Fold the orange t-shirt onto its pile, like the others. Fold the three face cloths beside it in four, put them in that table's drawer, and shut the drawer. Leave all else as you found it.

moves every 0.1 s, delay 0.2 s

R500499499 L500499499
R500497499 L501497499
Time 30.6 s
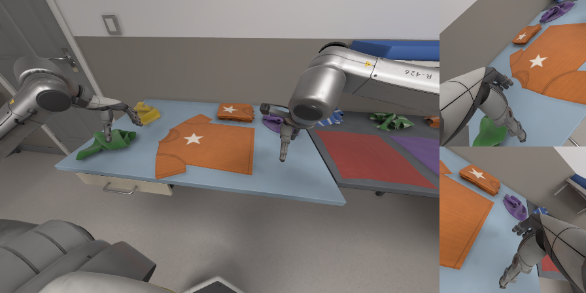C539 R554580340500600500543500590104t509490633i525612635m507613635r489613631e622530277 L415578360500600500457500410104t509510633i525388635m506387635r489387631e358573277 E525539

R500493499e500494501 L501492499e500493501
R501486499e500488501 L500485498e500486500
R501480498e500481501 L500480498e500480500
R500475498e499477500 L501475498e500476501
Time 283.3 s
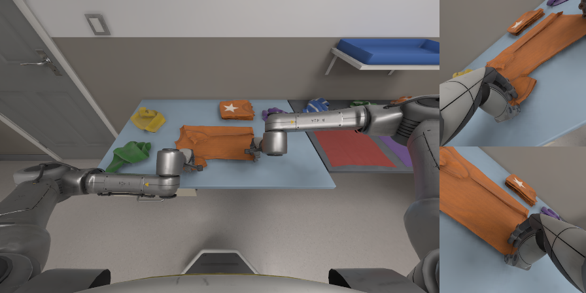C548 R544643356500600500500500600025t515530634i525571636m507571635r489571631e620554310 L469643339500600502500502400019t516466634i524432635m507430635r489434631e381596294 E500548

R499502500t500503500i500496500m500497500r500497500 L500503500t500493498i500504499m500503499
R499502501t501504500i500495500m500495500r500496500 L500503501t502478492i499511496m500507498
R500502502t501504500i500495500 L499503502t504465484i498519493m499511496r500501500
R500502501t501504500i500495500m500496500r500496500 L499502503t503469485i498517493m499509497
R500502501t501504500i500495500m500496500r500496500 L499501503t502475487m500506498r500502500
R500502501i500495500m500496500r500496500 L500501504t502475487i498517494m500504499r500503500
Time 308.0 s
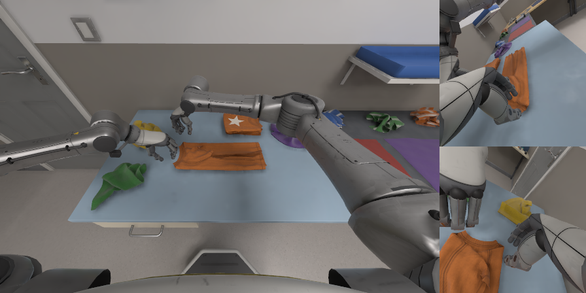C548 R459623375511599495407512534030t515528634i525573635m507574635r489574632e555566329 L448625340509600503406510469030t515472634i525426635m507426635r489426631e356564273 E500548

R489525499 L509522503501511498500
R493519499501500499500 L506517502501508498500
R497510499e491502498 L503509500
Re495499499 L502502499500501500500
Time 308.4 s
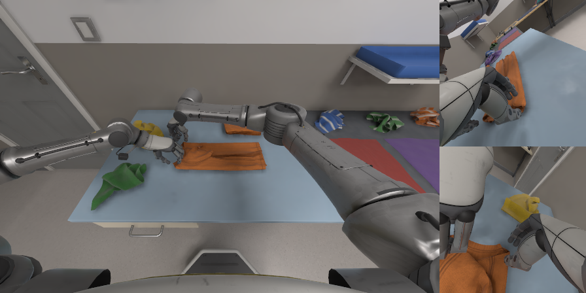C548 R454633375513599495407514534030t515528634i525573635m507574635r489574632e549570328 L451634341513599502402513484030t515472634i525426635m507426635r489426631e359570277 E500548

L501499499
L501499499
hold
hold
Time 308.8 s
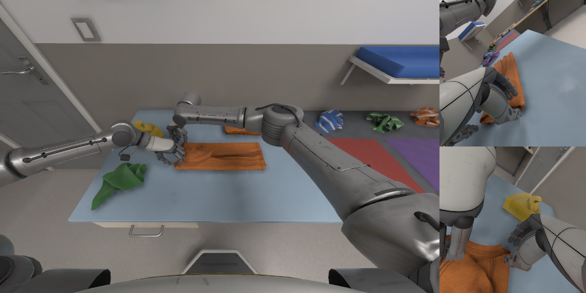C548 R453635375513599495407514534030t515528634i525573635m507574635r489574632e547571327 L451636342514599502402514486030t515472634i525426635m507426635r489426631e360572278 E500548

hold
L502499500
hold
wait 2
R502509499 L500508499
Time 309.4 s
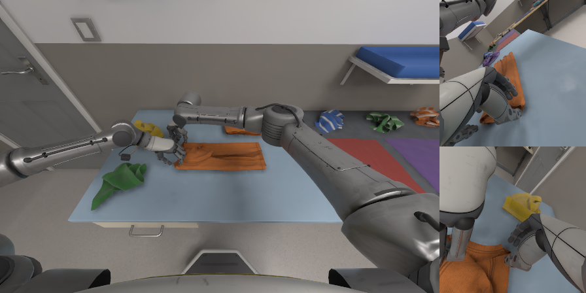C548 R453635375513599495407514534030t515528634i525573635m507574635r489574632e547571327 L452636342514599502402514486030t515472634i525426635m507426635r489426631e360572278 E500548

R502518499 L500515499
R501515499 L501513499
hold
hold
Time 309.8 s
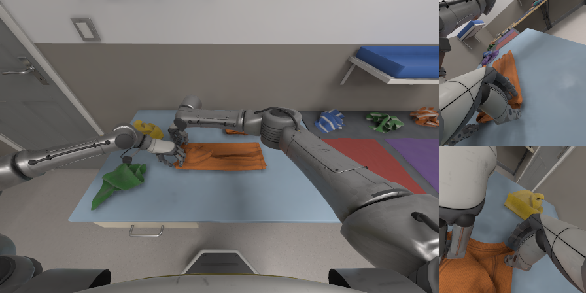C548 R454640375513599495407514534030t515528634i525573635m507574635r489574632e546574326 L452640342514599502402514486030t515472634i525426635m507426635r489426631e361575278 E500548

hold
hold
hold
R501501499 L501500499
R502502498 L501501499
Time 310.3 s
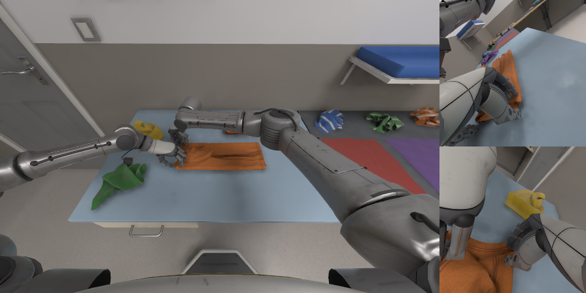C548 R453640375513599495407514534030t515528634i525573635m507574635r489574632e546574326 L452641342514599502402514486030t515472634i525426635m507426635r489426631e361575278 E500548

R502502498 L501502499
R502502499 L501502499
R501502499 L502502499
R501502499 L502502499
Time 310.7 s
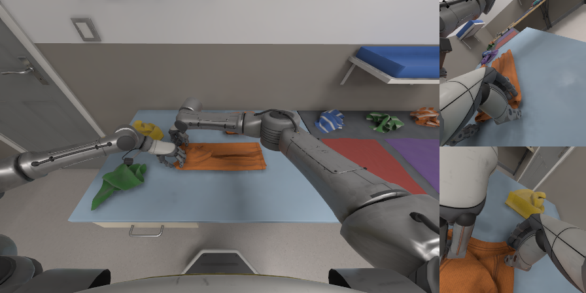C548 R454642375513599495407514534030t515528634i525573635m507574635r489574632e547575326 L452641342514599502402514486030t515472634i525426635m507426635r489426631e361576278 E500548

R501502498 L501502499
R502502498 L501502499
R502503498i500501501 L501503499
hold
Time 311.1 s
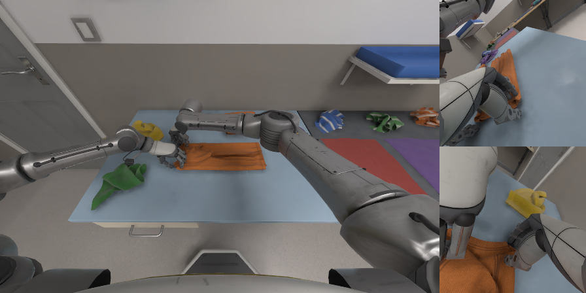C548 R454643375513599496407514534029t515528634i525573635m507574635r489574632e546576326 L452642342514599502402514486029t515472634i525426635m507426635r489426631e361576278 E500548

hold
R502502499t501504500i500499500m500497500r500496500 L502503500t500498500i500503500m500503500r500503500
R503502498t501505500i500496500m500495500r500494500 L503503500t501496500i500505500m500504500r500505500
R504502498 L504502500i500505500m500504500
R505502498t501504500i500496500m500495500r500494500 L505502499i500505500m500505500r500505500
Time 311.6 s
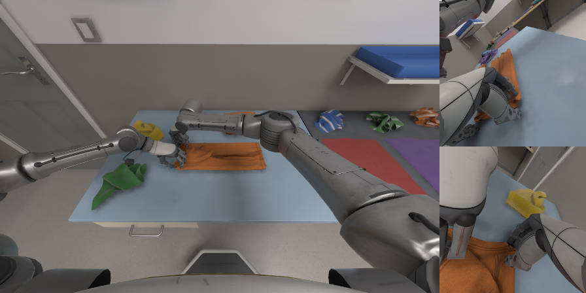C548 R454643376513599496407513534027t515529634i524573635m507572635r489572632e547576327 L452643343513599502402513486028t515472634i525428635m506428635r489427631e362577279 E500548

R505502498t501504500i500496500m500495500r500494500 L505501499t500497500i500505500m500505500r500505500
R505502498t501504500m500495500r500494500 L504501499i500505500r500505500
R505501498t501504500i500497500m500495500r500494500 L504501500t500497500i500505500m500505500r500505500
R505501498t501504500i500497500m500495500r500494500 L504501500t501497500i500505500m500505500r500505500
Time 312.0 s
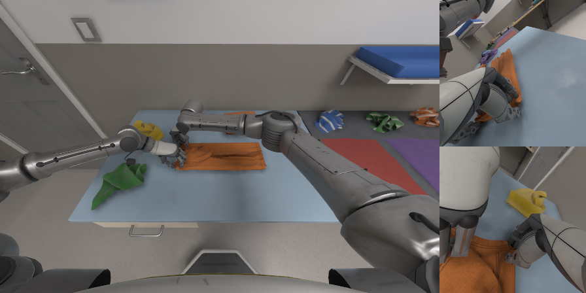C548 R455643375513599496407513534017t516534634i524568635m507567635r489565632e548576327 L453643342513599502402513486019t515469634i525433636m506433635r489433631e362577280 E500548

R505502498t501504500i500497500m500495500r500494500 L504501499t501496500i500506500m500505500r500505500
R505502498t501504500i500497500m500495500r500494499 L504501499i500506500m500505500r500505500
R505502498t501504500i500497501m500495500r500494499 L504501499t501496500i500506500m500505500r500505500
Rt501504500i500497500m500494499r500495500 Lt501496500i500506499m500505500r500505500
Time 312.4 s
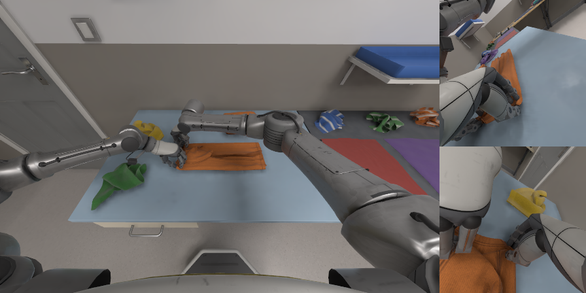C548 R456643375513599496407514534007t517539634i524563635m507560635r489557632e550576327 L454643343514599502402514486009t516465634i525440636m506439635r489440631e363578280 E500548

Rt501505500i500496500m500494499 L501502499t501496500i500506499m500505500r500505500
Rt501506500i500494500m500493499 Lt501495500m500505500r500505500
Rt500502500 Lt501495500i499504499m500505500r500504500
Ri500493499m499497498 Lt501496500m500505500
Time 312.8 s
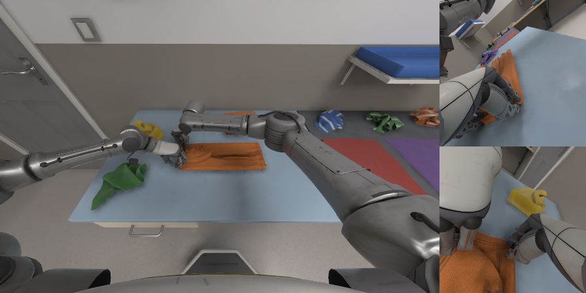C548 R457643375513599496407514534003t517540635i525561636m507557637r489552632e550576327 L455643343514599502402514486002t516463634i526445636m507444636r489445632e363578280 E500548

Ri500492498m499498498 Lt502482494i497510496m499506497
Rt502515496i499493497m499494497 Lt504467486i494519492m499511494
Rt504530488i497486493m499489495 Lt506455476i492525487m499514491
Rt506544478i494479489m499484492 Lt506456477m499515492
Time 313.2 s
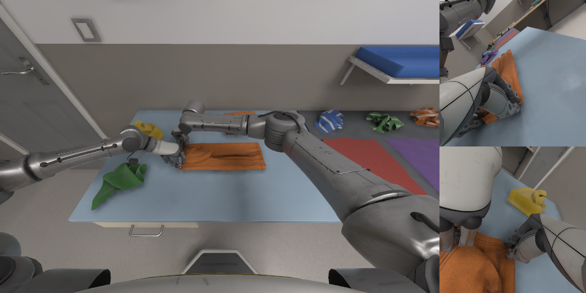C548 R457643375513599496407514534002t516539636i526557636m506557637r489551632e550576327 L455643343514599502402514486000t516462635i526447636m506445636r489449632e363578280 E500548

Rt507546475i494476488m499484491 Lt506456477
Rt506545475i493477488 Lt506457477m501511494
Rt506545475 Lt506457477
Rt506545475 Lt506457477
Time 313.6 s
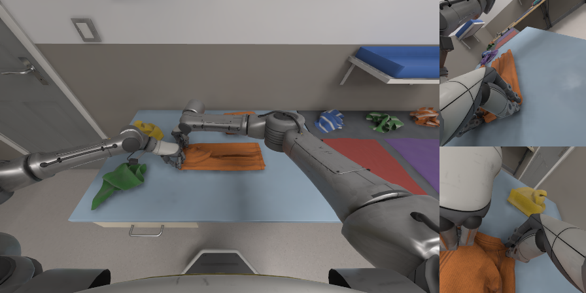C548 R457643375513599496407514534000t517542635i526557636m506556637r489551632e550576327 L455643343514599502402514486000t517460635i526447635m505449635r489449631e363578280 E500548

R501500499t506544475 L501499499t506457477
R502496499500500501500t506544475 L502495499t506457477
R504490499t506544475 L503490499500500501500t506457477
R505484499500500502500t506544475m499483491 L505485499500500502500t506457477
R505481499t506544475 L505481498t506457477m500512493
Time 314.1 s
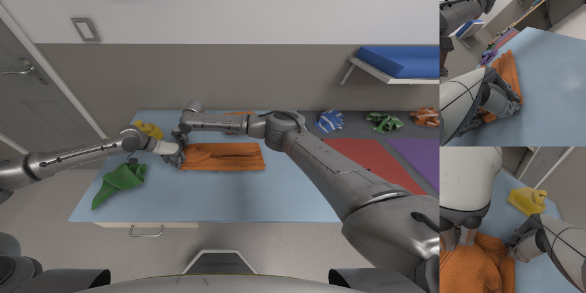C548 R457642374513599495407514534000t517542635i526556636m506556637r489551632e551576327 L455642343514599502402514486000t517460635i526447635m505449635r489449631e363577280 E500548

R505481499500500502500t506544476 L505481498500500502500t506457477
R504482499t506544476 L505483498t506458477
R503486500t506544476 L504487499t506457477
R502491499t506544476 L503491499t506457477
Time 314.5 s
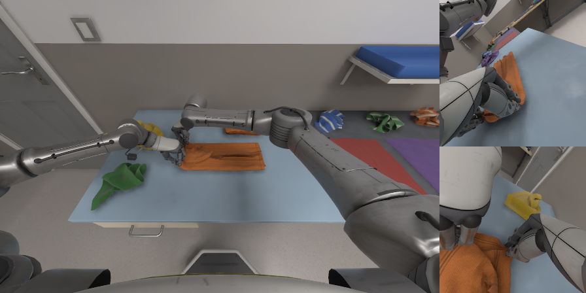C548 R458636374511599496407511534000t517542635i526556635m507557637r489551632e554573328 L457635342511599502402512486000t517460635i526447635m506449635r489449631e363574282 E500548

Rt506544476 Lt506457477
Rt506544476 Lt506457477
R501499499500500501500t506544476 Lt506458477
Rt506544476 Lt506458477
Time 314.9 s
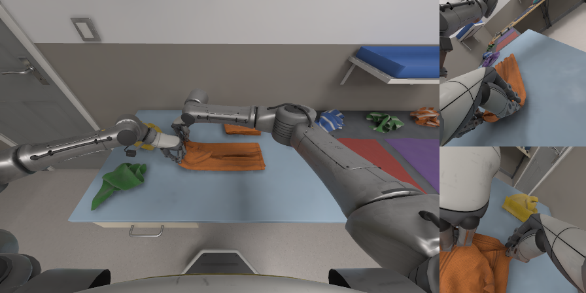C548 R459632374510599496407511534000t517542635i526556635m507557637r489551632e556571328 L457632342511599502402511486000t517460635i526447635m506449635r489449631e363572282 E500548

Rt506544476 Lt506457477
Rt506544476 L501499499500500501500t506457477
R504494499t506544476 L503494499t506457477
R508486500500500502500t506544476 L507486498500500502500t506458477
